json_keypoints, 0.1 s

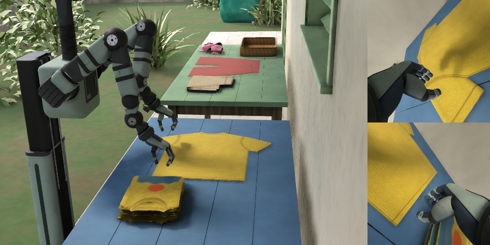R 460 -191 873, 0 0 -100, 100 1 0, 33, tips 13 16 104, 18 62 105, 3 62 105, -10 63 102. L 407 172 871, 1 0 -100, -95 -33 -1, 33, tips 13 -16 104, 18 -62 105, 3 -62 105, -10 -63 102. Base. Camera 850 -1842 1640, -17 93 -34, 99 17 -4
{"right": {"points": [460.3, -190.4, 993.1, 433.8, -190.9, 873.1, 486.9, -190.2, 873.2], "thumb": [12.9, 16.4, 104.3], "index": [17.6, 62.0, 104.9], "middle": [3.4, 62.3, 105.2], "ring": [-10.4, 63.2, 102.3]}, "left": {"points": [405.7, 171.7, 990.9, 381.5, 162.8, 870.7, 431.7, 180.2, 871.0], "thumb": [12.6, -16.3, 104.4], "index": [17.6, -61.9, 105.1], "middle": [3.5, -62.1, 105.0], "ring": [-10.4, -63.1, 102.2]}, "base": [0.0, 0.0, 0.000]}

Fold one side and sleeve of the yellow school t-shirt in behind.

{"right": {"points": [448.4, -176.1, 973.5, 421.8, -176.5, 853.6, 474.9, -175.9, 853.5], "thumb": [12.9, 16.6, 104.3], "index": [17.6, 62.3, 105.4], "middle": [3.4, 62.9, 105.4], "ring": [-10.4, 63.1, 102.3]}, "left": {"points": [384.8, 171.2, 972.4, 360.5, 162.1, 852.3, 410.7, 180.0, 852.6], "thumb": [12.5, -16.1, 104.6], "index": [17.6, -62.7, 105.2], "middle": [3.5, -62.2, 105.1], "ring": [-10.4, -63.0, 102.2]}}
